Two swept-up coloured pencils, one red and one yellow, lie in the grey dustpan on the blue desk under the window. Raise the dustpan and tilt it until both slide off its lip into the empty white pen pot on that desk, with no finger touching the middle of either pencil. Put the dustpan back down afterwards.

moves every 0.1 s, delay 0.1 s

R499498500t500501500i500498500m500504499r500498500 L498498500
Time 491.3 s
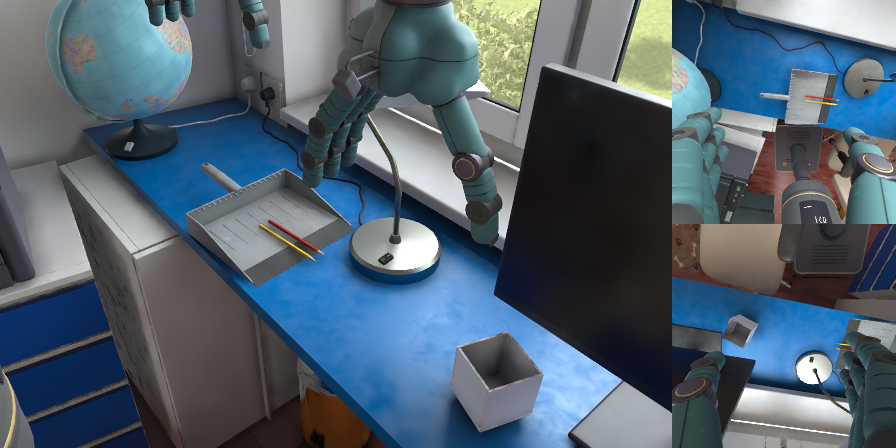C536 R520600403499600499423500564202t500381732i537616735m500616735r463616735e484446321 L446578511500600499576500435202t500620732i537383734m500383734r463383734e361443455

Rt500493496i500496500m500517492r500496500 L498498500
Rt500514505i500482505m500517492r500482505
R498498499t500527509i500482505m500517491r500482505
Rt500527510i500482505m500516491r500482505
Rt500527507i500482503m500516490r500482503
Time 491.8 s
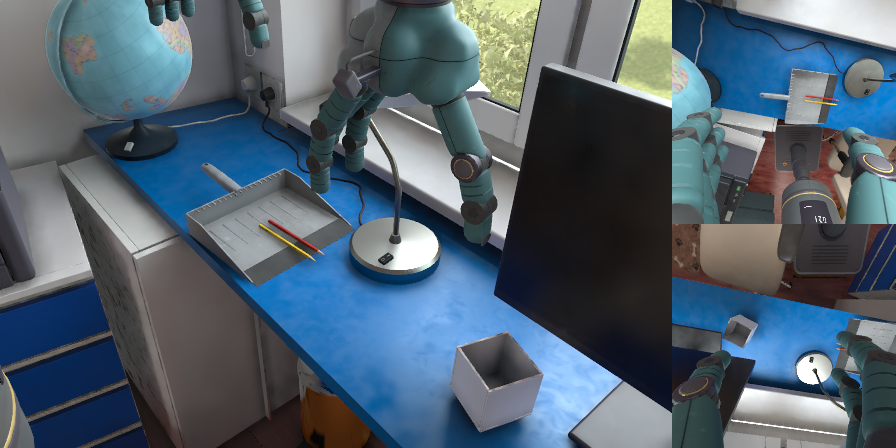C536 R520600403499600499423500564202t500396737i537599739m500636726r463599739e485446321 L446578511500600499576500435202t500620732i537383734m500383734r463383734e361443455

Rt500527506i500482503m500516490r500482503
Rt500528505i500482502m500515489r500482502
Rt500528503i500484501m500514489r500484501
Rt500521501i500488500m500511491r500488500
Rt500515500i500490500m500506495r500490500
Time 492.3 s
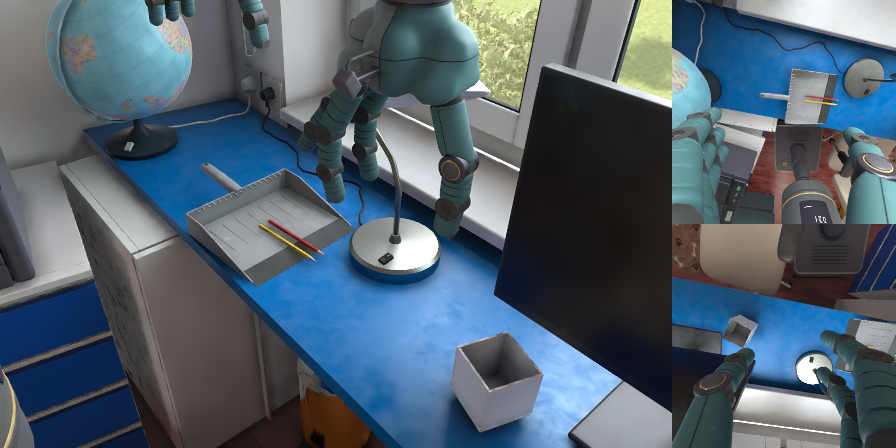C536 R520600403499600499423500564197t500434745i537573742m500660710r463573742e484446321 L446578511500600499576500435202t500620732i537383734m500383734r463383734e361443455

Rt500511499i500492499r500492499
Rt500509499i500493499r500493499
Rt500508499i500495499r500495499
Rt500507498i500495498r500495498
Rt500507498i500495498r500495498
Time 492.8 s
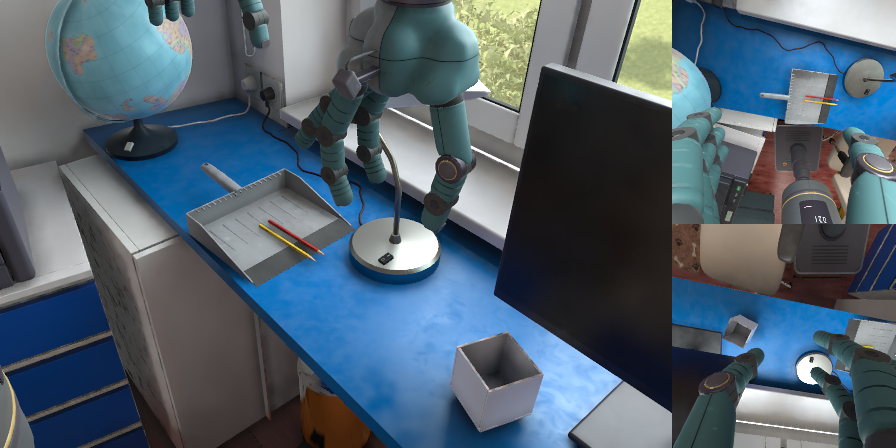C536 R520600403499600499423500564187t500449744i537563741m500663706r463563741e484446321 L446578511500600499576500435202t500620732i537383734m500383734r463383734e361443455

R497497500t500507498i500495498r500495498
Rt500508497i500495498r500495498
R498497499t500508497i500495498r500495498
Rt500508497i500495498r500495498
Rt500508496i500495498r500495498
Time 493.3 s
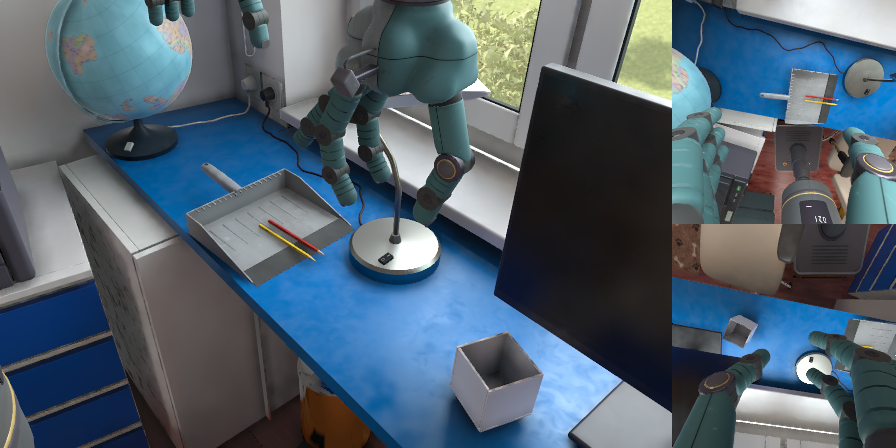C536 R520599403499600499423500564174t500461740i537553738m500663706r463553738e484445321 L446578511500600499576500435202t500620732i537383734m500383734r463383734e361443455

R498498500t500509496i500495498r500495498 L498499499
R495499498t500509495i500495498r500495498 L495499498
R490501496t500509495 L490498497
R482505494t500507496 L481498495
R473509493t500504497 L473498493
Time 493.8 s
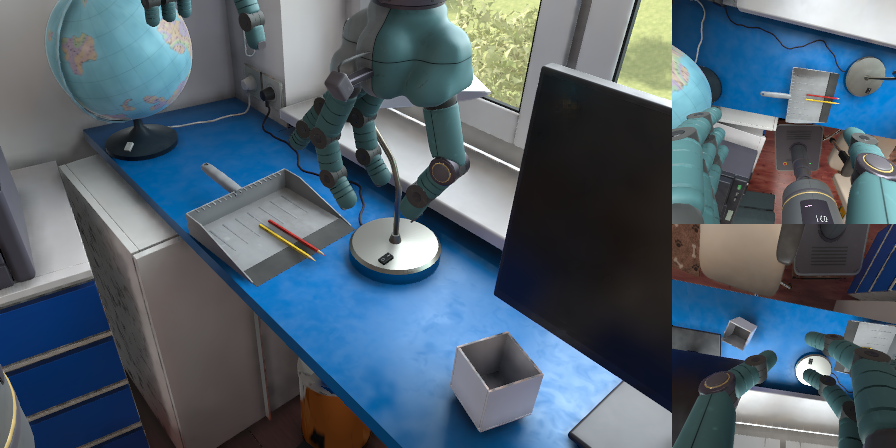C536 R517600402499600499423500564161t500474734i537547735m500663706r463547735e484445320 L444578510500600499576500435202t500620732i537383734m500383734r463383734e360442454

R463514497500501500500 L465499491
R456517504 L460498490
R453519514500501500500 L457498489
R454520522500502500500 L457498489
R457521529 L457498489
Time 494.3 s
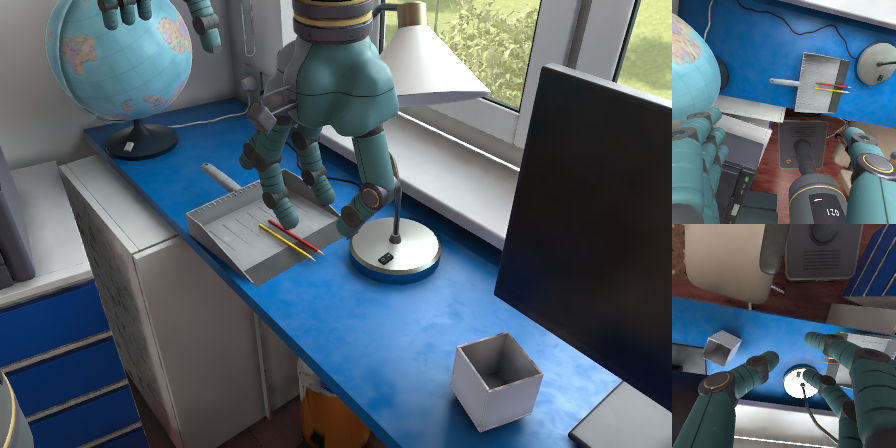C536 R497610405500600499425500566158t500477732i537547735m500663706r463547735e482443325 L424578505501600500576500435202t500620732i537383734m500383734r463383734e347434449

R460520533500501500500 L458499489
R463519537501501501500e509519541 L458499489
R466517539501501501500e508521541 L459498489
R470517541e506522543 L463497489
R472516543501501500500e503522545 L469498491
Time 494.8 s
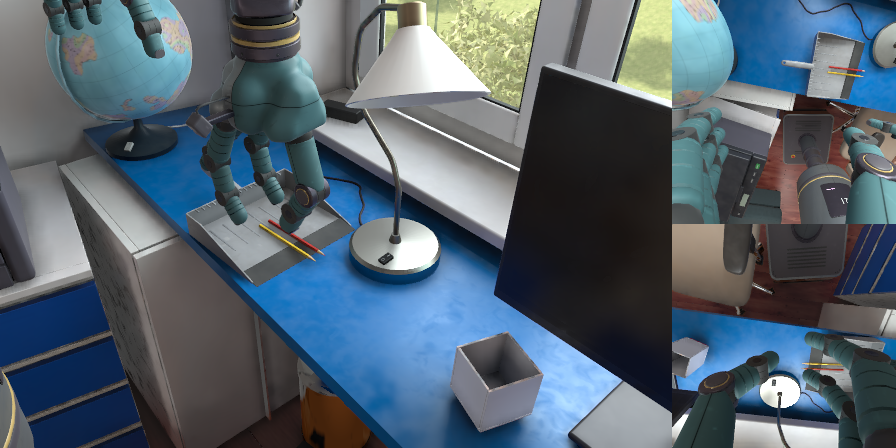C536 R477621424500600498427501568158t500477732i537547735m500663706r463547735e485451347 L402578500501600500576499435202t500620732i537383734m500383734r463383734e331428442

R474516545502501500500 L478499494
R476516547 L487499496
R479516547502501500500 L494498497
R481515548
R482514549
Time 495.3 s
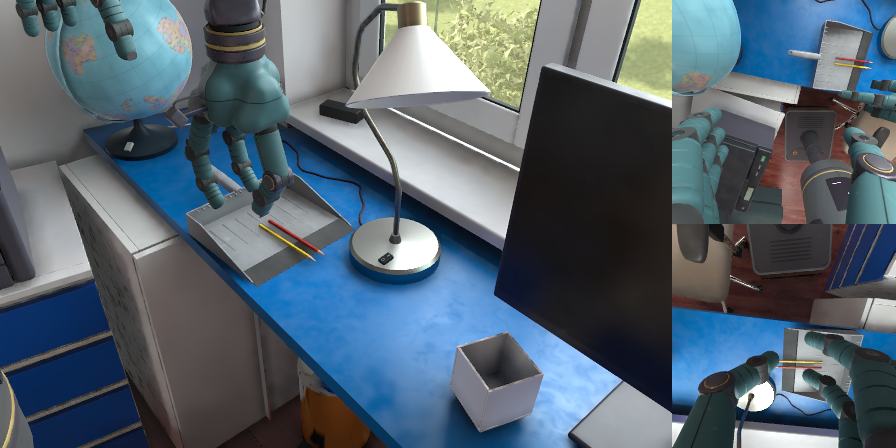C536 R465630446500600498428502570158t500477732i537547735m500663706r463547735e484463372 L394578498501600500576499435202t500620732i537383734m500383734r463383734e324425438

R483515549502501500500
R485515549
R487516549503501500500e491531534
R488516550e490534533
R489517549503501499500e488535533
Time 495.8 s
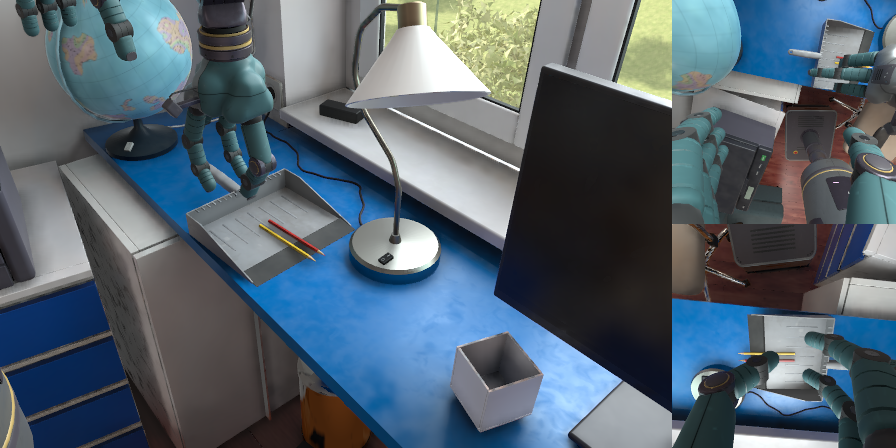C536 R456641476499600497430502571158t500477732i537547735m500663706r463547735e479479394 L394578497500600500576500435202t500620732i537383734m500383734r463383734e324425438

R490518548503501499500
R492520545503501499500 L500498499
R494520537503501499500
R496518528
R498512517
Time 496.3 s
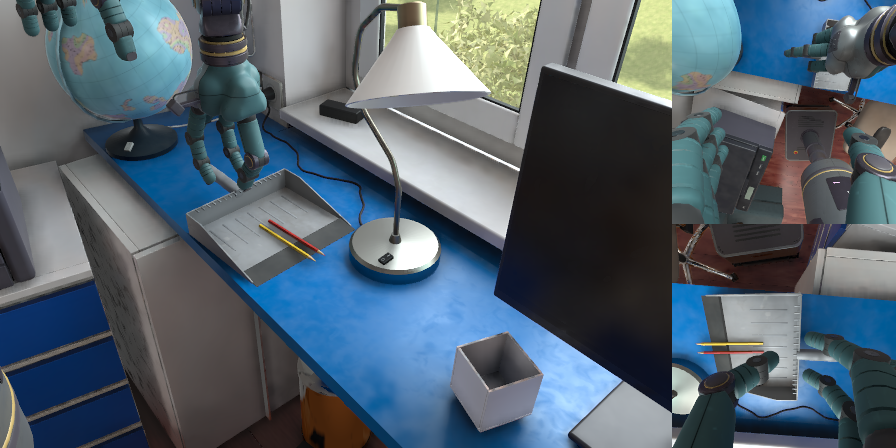C536 R451651498500600496431502572158t500477732i537547735m500663706r463547735e470499411 L394578498500600500576500435202t500620732i537383734m500383734r463383734e324425438

R500507509
R501502504
hold
hold
hold
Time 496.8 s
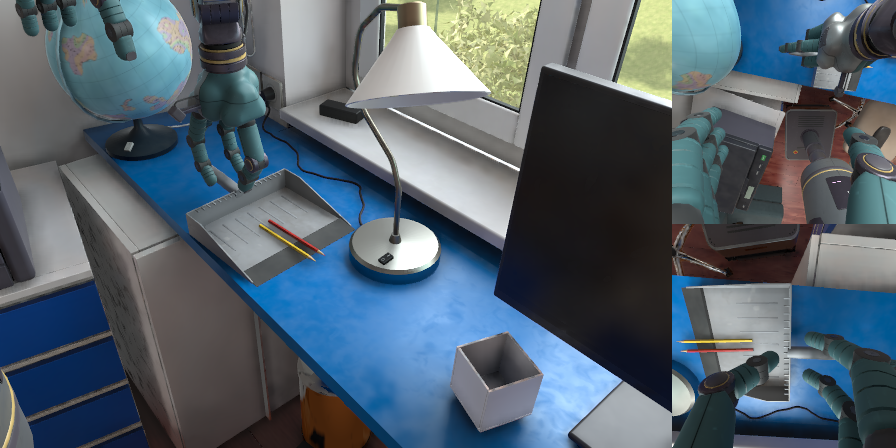C536 R450656504500600499431501572158t500477732i537547735m500663706r463547735e467504415 L393578498500600499576500435202t500620732i537383734m500383734r463383734e324425439

hold
hold
hold
R503498498 L501496497
hold
hold
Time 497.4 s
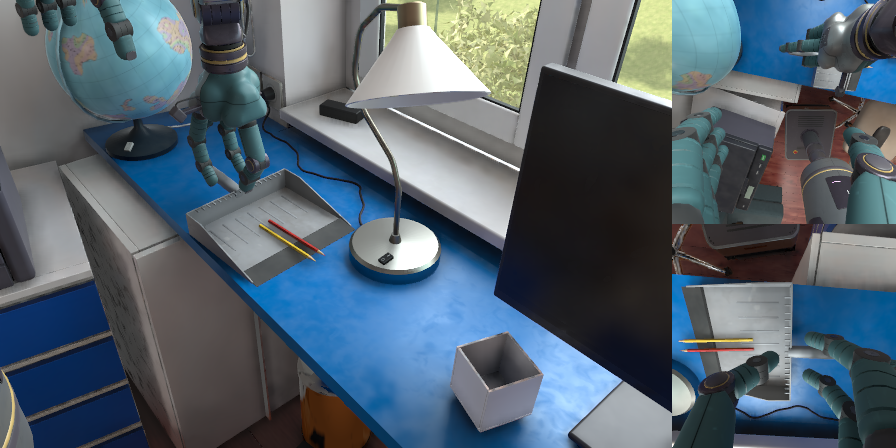C536 R450656504500600499431501572158t500477732i537547735m500663706r463547735e468503415 L394578497500600499576500435202t500620732i537383734m500383734r463383734e324425438

hold
hold
R500500499
R500504499
R500511499
R500517499
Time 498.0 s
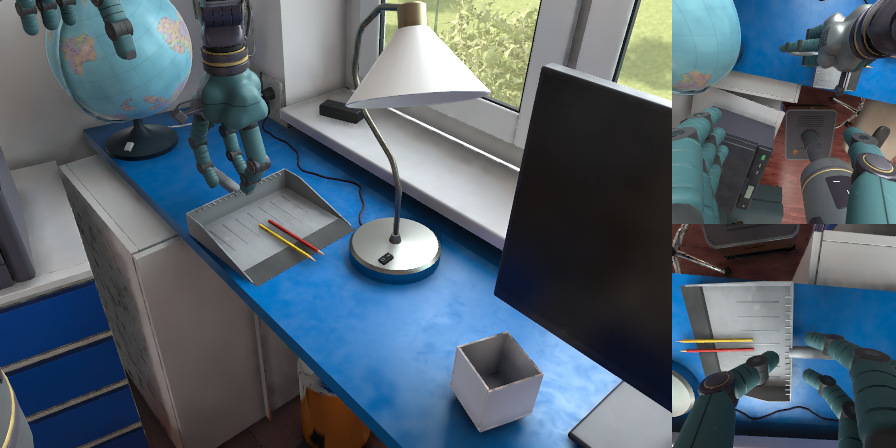C536 R451657504500600499431501572158t500477732i537547735m500663706r463547735e468504415 L394577497500600499576500435202t500620732i537383734m500383734r463383734e324425438

R500519498
R500517498
R500512498
R500507498501500500500 L500498497
R500502499
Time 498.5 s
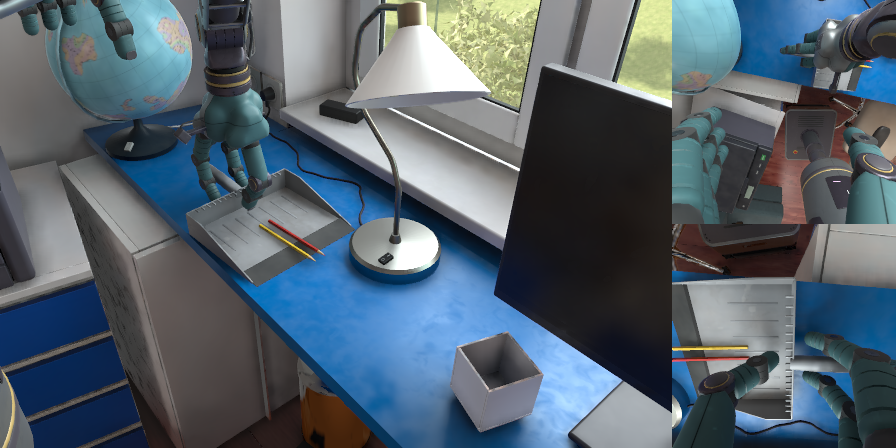C536 R451667504500600499431501572158t500477732i537547735m500663706r463547735e467511417 L394577497500600499576500435202t500620732i537383734m500383734r463383734e324425438

hold
hold
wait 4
R499498498
hold
hold
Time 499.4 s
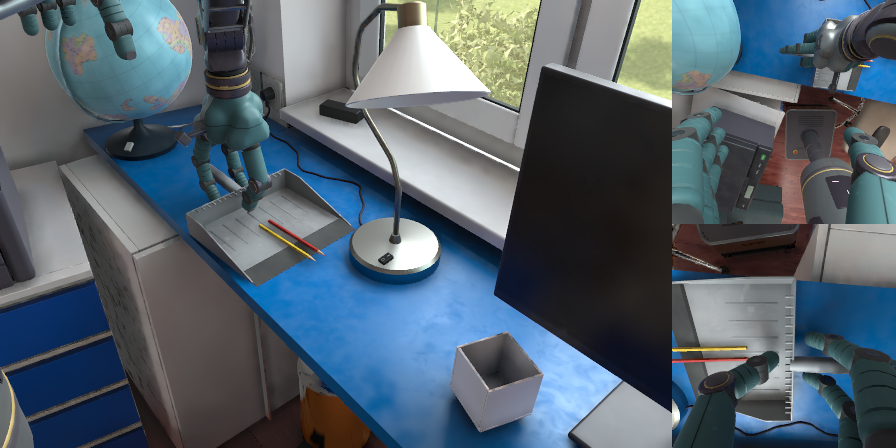C536 R450667504500600500431500572158t500477732i537547735m500663706r463547735e467511417 L394577497500600499576500435202t500620732i537383734m500383734r463383734e324425438

hold
Rt500520491i500495502m500493506r500495502
Rt500521490i500488498r500488498
Rt500521490
Rt500519488i500488497m500495504r500488497
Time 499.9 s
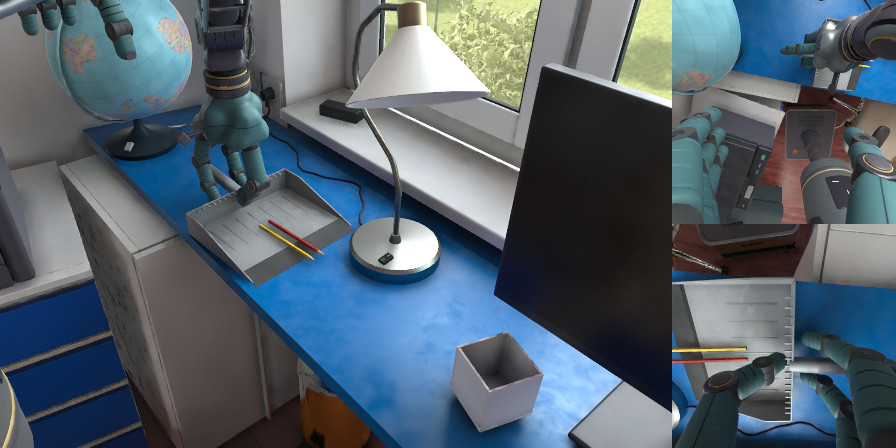C536 R450667504500600500431500572138t500493724i537539735m500659710r463539735e467511417 L394577497500600499576500435202t500620732i537383734m500383734r463383734e324425438

Rt500519487i500488497m500493506r500488497
Rt500518487i500489497m500490508r500489497
Rt500518486i500489496m500489508r500489496
Rt500518486i500489496m500489508r500489496
hold
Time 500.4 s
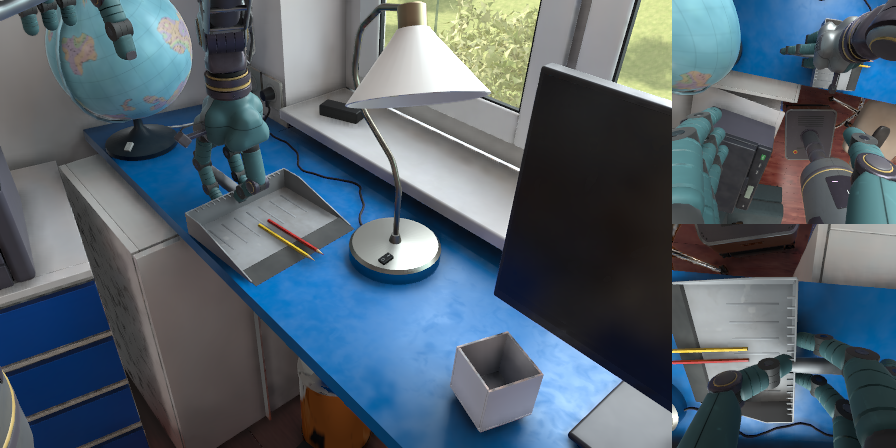C536 R450668504500600500431500572131t500502719i537529732m500661708r463529732e468511417 L394577497500600499576500435202t500620732i537383734m500383734r463383734e324425438

Rm500489509
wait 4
R501495499
hold
hold
hold
R500493498
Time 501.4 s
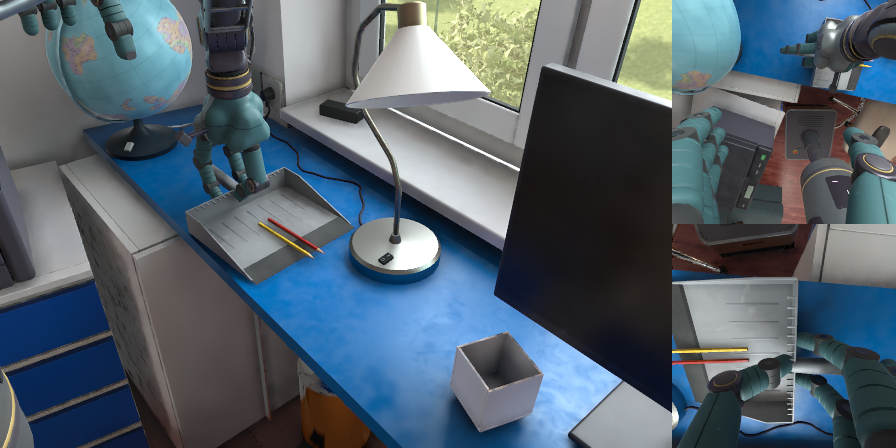C536 R450667504499600500431499572132t500502719i537529732m500662708r463529732e468511416 L394577497500600499576500435202t500620732i537383734m500383734r463383734e324425438

R500490498
R500484499
R500480498
R500481498
R500487498
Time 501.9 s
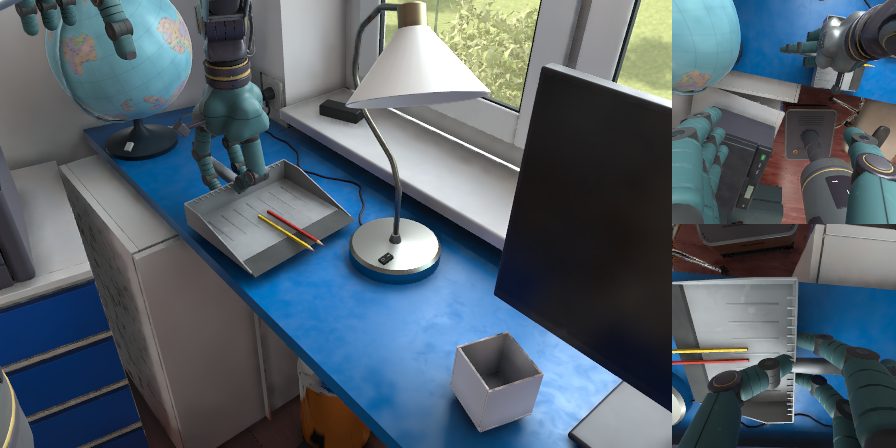C536 R450662504499600501431499572132t500502719i537529732m500662708r463529732e468507415 L394577497500600499576500435202t500620732i537383734m500383734r463383734e324425438

R500493499
hold
hold
R500496499
R500496499499500499500
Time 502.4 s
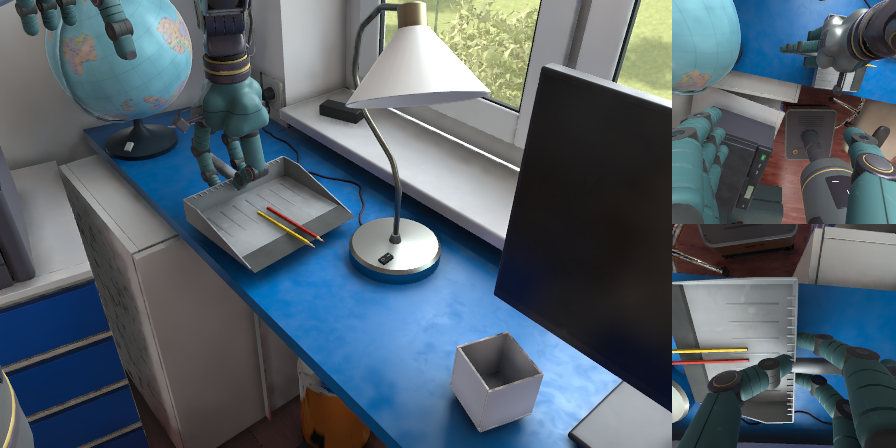C536 R450660504499600500431499572132t500502719i537529732m500662708r463529732e468505415 L394577497500600499576500435202t500620732i537383734m500383734r463383734e324425438

R500497499
hold
hold
hold
R500493498499500498500
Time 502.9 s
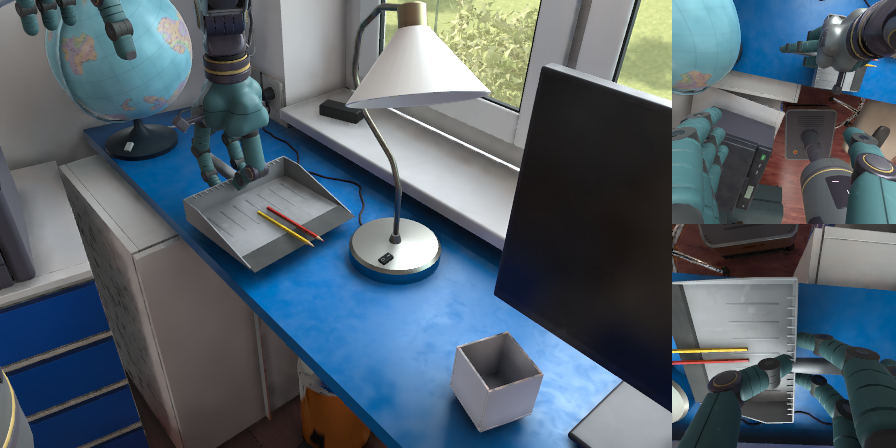C536 R450660504499600500431500572132t500502719i537529732m500662708r463529732e468506415 L394577497500600499576500435202t500620732i537383734m500383734r463383734e324425438

R500488497e501501499
R500481495e504495495
R502476489e505487492 L500498498
R502471481499499500500e507478487
R503470471499497500500e509471482
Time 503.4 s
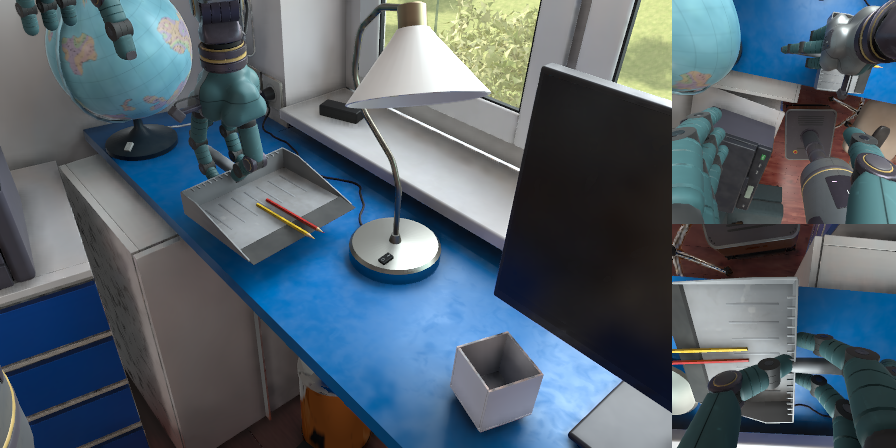C536 R450654502501600500431500572132t500502719i537529732m500662708r463529732e470501412 L394577497500600499576500435202t500620732i537383734m500383734r463383734e324425438

R503472460499495500500e513469476
R502475452498493500500e515470473
R503480448498492500500e515473471
R504483448498492500500e514475471
R507486447497492500500e514479471
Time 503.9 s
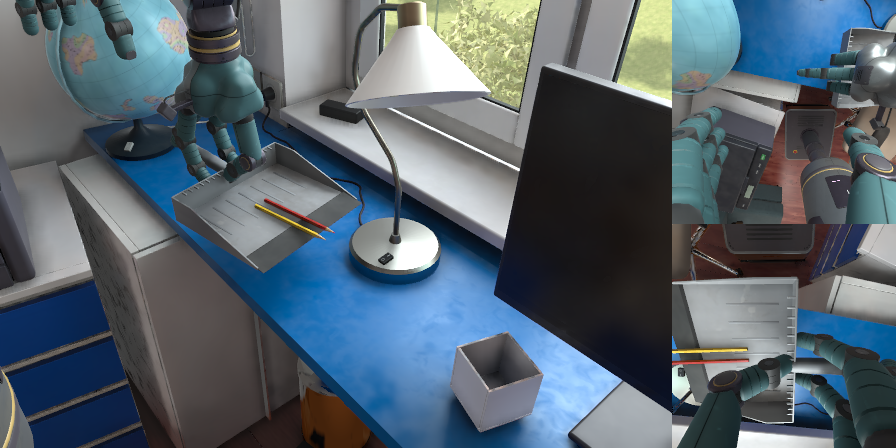C536 R452641479500600503423498564132t500502719i537529732m500662708r463529732e477482397 L394577497500600499576500435202t500620732i537383734m500383734r463383734e324425438

R509487447497493500500e513481470
R511490446497493500500e513483469
R512491446497493500500e513485469
R514491447497493500500e512485468
R516493447497493500500e512487467
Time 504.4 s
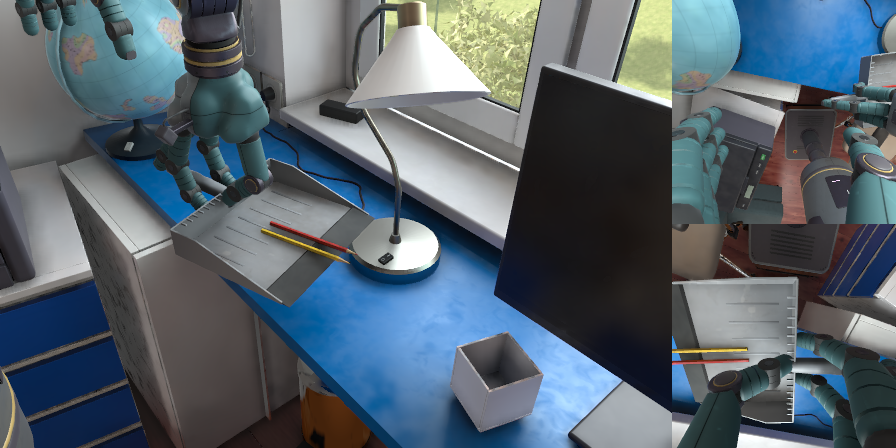C536 R456636451499600503415498552132t500502719i537529732m500662708r463529732e484468378 L394577497500600499576500435202t500620732i537383734m500383734r463383734e324425438

R517494448497493500500e512489466
R519494448497493500500e510489466
R520495449498492500500e509490465
R522495449498492500500e508491464
R524495451498492500500e507492464
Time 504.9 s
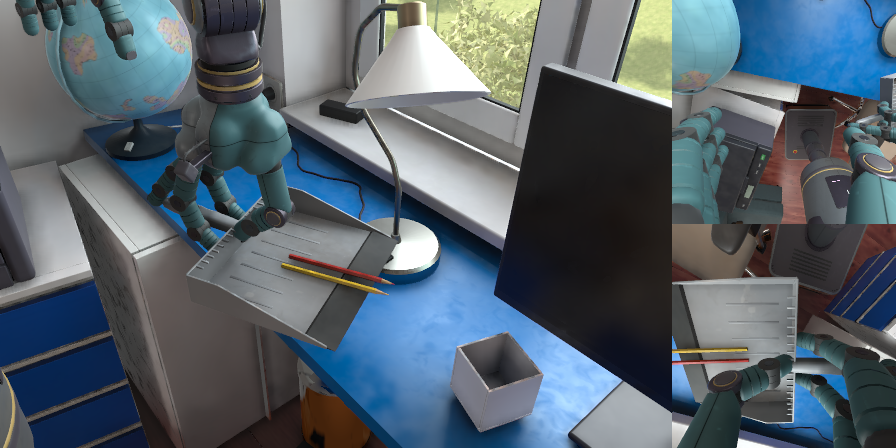C536 R466634424497600503408496539132t500502719i537529732m500662708r463529732e489460357 L394577497500600499576500435202t500620732i537383734m500383734r463383734e324425438

R526496452498492499500e506493464
R527496453498492499500e506495464
R528496454498491500500e504496464
R528496459498491500500e503497468
R527497465498492499500e503499473
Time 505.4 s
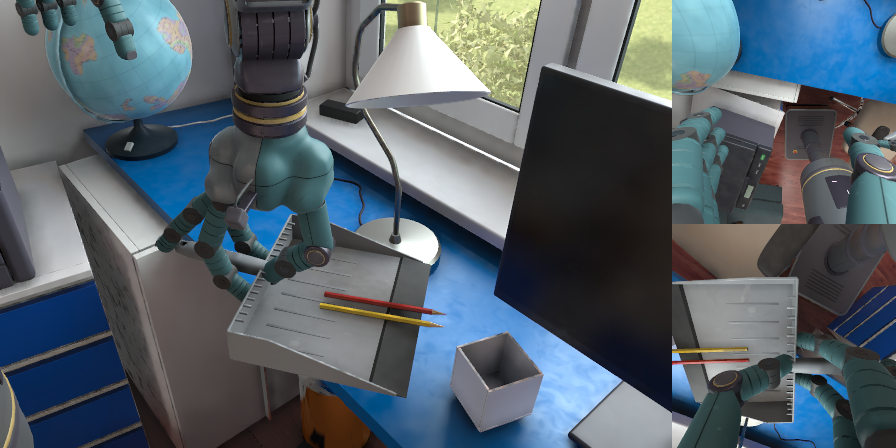C536 R478633401495600502403495525132t500502719i537529732m500662708r463529732e492456334 L394577497500600499576500435202t500620732i537383734m500383734r463383734e324425438

R524498473499493498500e502500481
R520498481499495499500e502501487
R514498489e502502495
R509498496499500498500e501502501
R503498499e500501505
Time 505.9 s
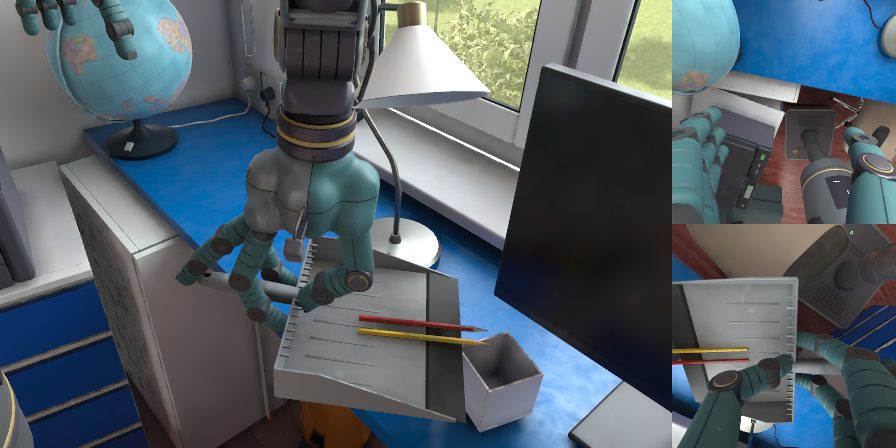C536 R491633388493600501401493513132t500502719i537529732m500662708r463529732e494456321 L394577497500600499576500435202t500620732i537383734m500383734r463383734e324425438

Re499499506
hold
hold
R499496500500500498500
hold
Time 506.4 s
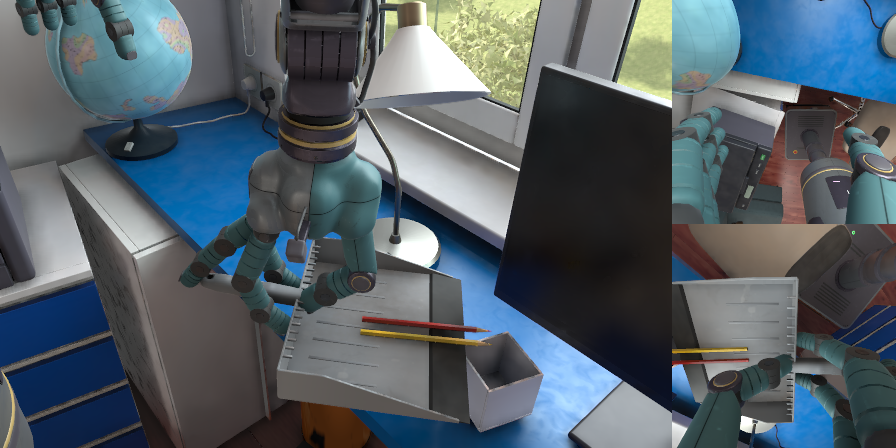C536 R491633388494600500401494514132t500502719i537529732m500662708r463529732e494456321 L394577497500600500576500435202t500620732i537383734m500383734r463383734e324425438

R500496499500500499500
R502496499500500500500
R505496499501500502500
R507495499501500505500
R510491498501500508500
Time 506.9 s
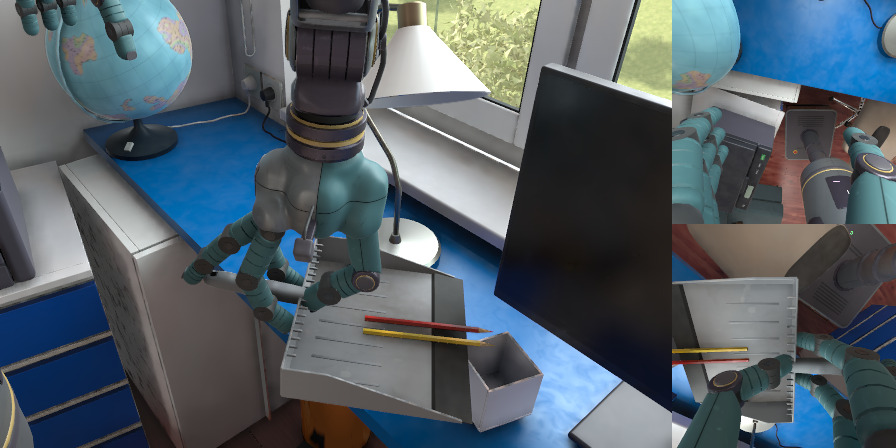C536 R493633388491600501401491513132t500502719i537529732m500662708r463529732e494457320 L394577497500600499576500435202t500620732i537383734m500383734r463383734e324425438

R512487498501500509500
R513483498502500510500
R511481498502500511500
R511479497502500511500
R512479497502501511500
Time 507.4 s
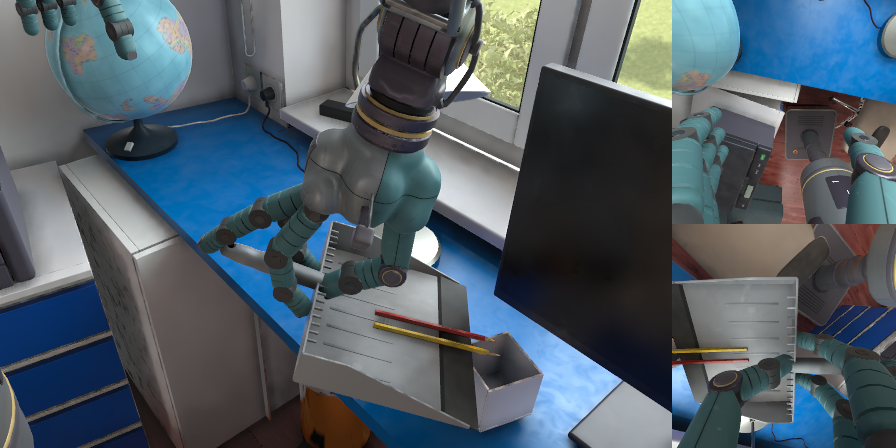C536 R498625387470595503405470512131t500502719i537529732m500662708r463529732e499464308 L394577497500600499576500435202t500620732i537383734m500383734r463383734e324425438

R513479498502501511500
R512481498502500511500
R512482498502500510500
R510485497501501508500
R508488499501500505500
